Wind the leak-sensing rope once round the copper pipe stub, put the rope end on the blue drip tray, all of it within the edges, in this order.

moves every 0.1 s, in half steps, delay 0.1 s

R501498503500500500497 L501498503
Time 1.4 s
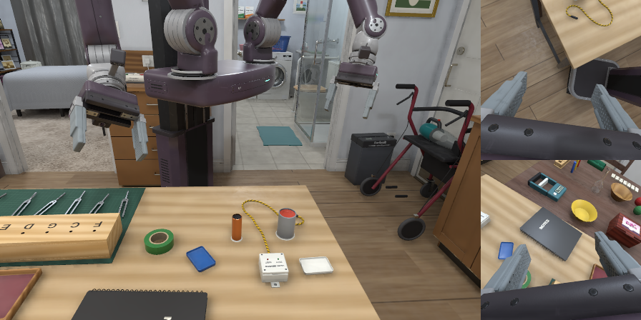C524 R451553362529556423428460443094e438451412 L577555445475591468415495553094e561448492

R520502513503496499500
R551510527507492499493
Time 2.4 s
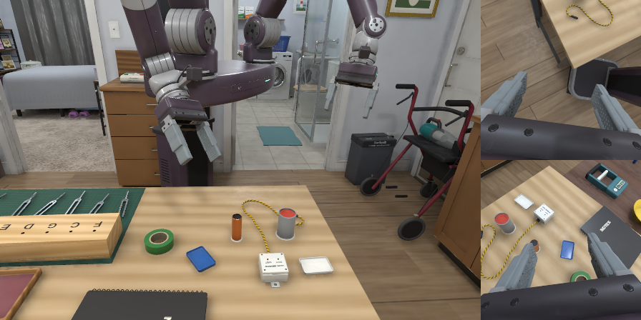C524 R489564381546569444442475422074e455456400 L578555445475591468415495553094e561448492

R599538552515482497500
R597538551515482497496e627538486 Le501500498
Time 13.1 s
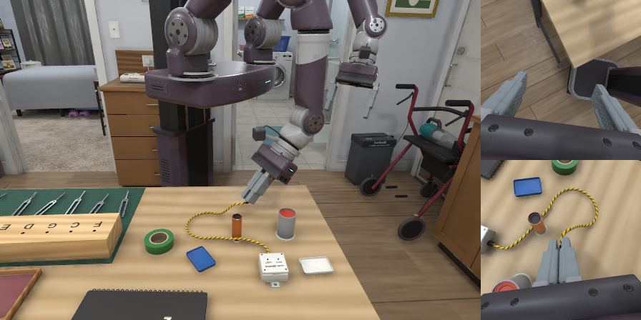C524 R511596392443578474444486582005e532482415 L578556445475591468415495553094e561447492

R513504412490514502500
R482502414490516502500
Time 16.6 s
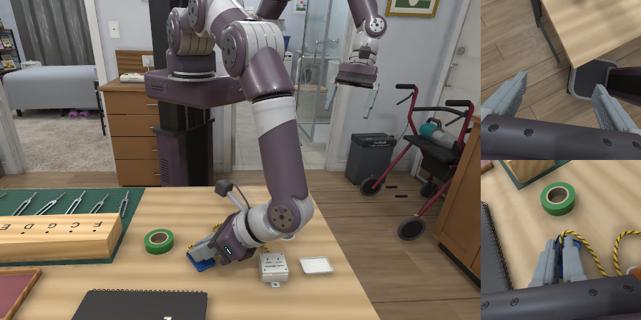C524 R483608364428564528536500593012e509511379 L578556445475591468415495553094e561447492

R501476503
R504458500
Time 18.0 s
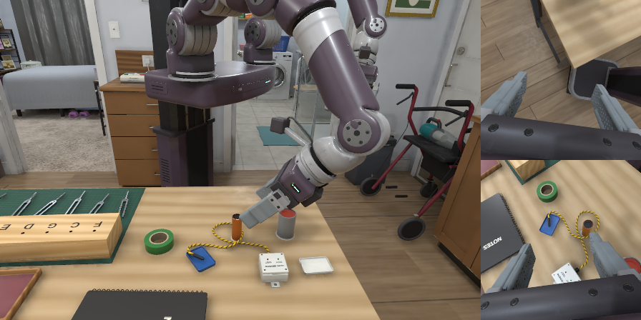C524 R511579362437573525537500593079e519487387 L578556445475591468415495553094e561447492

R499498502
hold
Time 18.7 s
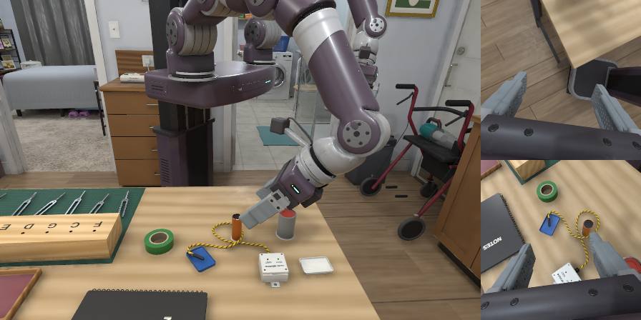C524 R511579362437573525537500593079e519488387 L578556445475591468415495553094e561447492

done
